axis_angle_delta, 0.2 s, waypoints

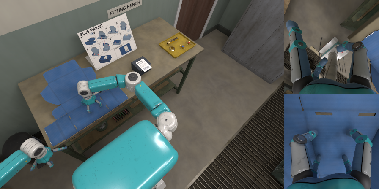R 508 -44 855, 0 0 -100, -71 70 0, 92, tips 0 -52 123, 53 0 123, 0 53 123, -53 0 123. L 346 317 868, 0 12 -99, 100 2 0, 36, tips 0 25 112, 92 0 112, 0 -24 111, -95 0 110. Base. Camera -70 19 1820, 39 -35 -85, -63 -78 3

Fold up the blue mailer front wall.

right position: -0.1 -0.1 -0.3; rotation: 0.50 -0.84 -0.21 0.6; gripper: 9.2; thumb: 0.0 0.0 0.0; index: -0.6 0.0 0.2; middle: 0.0 -0.1 0.0; ring: 0.3 0.0 0.1
left position: 0.1 0.0 0.0; rotation: 0.10 0.99 0.05 0.1; gripper: 3.6; thumb: 0.0 0.1 0.0; index: 0.3 0.0 -0.3; middle: 0.0 0.0 0.0; ring: -0.2 0.0 -0.2
base: 0.0 0.0 0.0
